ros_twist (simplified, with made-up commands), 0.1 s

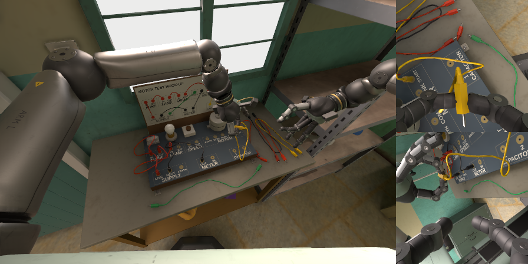R 497 -309 258, -12 87 -49, -20 -50 -84, 21, tips 0 -20 144, 23 98 133, 0 19 146, -23 103 129. L 523 -165 203, -7 -45 -89, -95 31 -8, 6, tips 0 13 127, 23 -78 145, 0 -11 130, -23 -78 145. Base. Head -1 50. Camera 132 -5 659, 64 -1 -77, -2 -100 0

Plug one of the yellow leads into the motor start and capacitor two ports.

right_twist: {linear: {x: 0.005, y: 0.000, z: 0.000}, angular: {x: 0.00, y: 0.00, z: 0.00}}
right_gripper: {position: 0.022}
right_thumb: {thumb_x: 0.000, thumb_y: 0.000, thumb_z: 0.000}
right_index: {index_x: 0.000, index_y: 0.000, index_z: 0.000}
right_middle: {middle_x: 0.000, middle_y: 0.000, middle_z: 0.000}
right_ring: {ring_x: 0.000, ring_y: 0.000, ring_z: 0.000}
left_twist: {linear: {x: -0.026, y: -0.158, z: 0.049}, angular: {x: -0.73, y: 0.16, z: -0.19}}
left_gripper: {position: 0.000}
left_thumb: {thumb_x: 0.000, thumb_y: 0.000, thumb_z: 0.000}
left_index: {index_x: 0.000, index_y: 0.000, index_z: 0.000}
left_middle: {middle_x: 0.000, middle_y: 0.000, middle_z: 0.000}
left_ring: {ring_x: 0.000, ring_y: 0.000, ring_z: 0.000}
cmd_vel: {linear: {x: 0.000, y: 0.000}, angular: {z: 0.00}}
head: {pan: 0.00, tilt: 0.00}
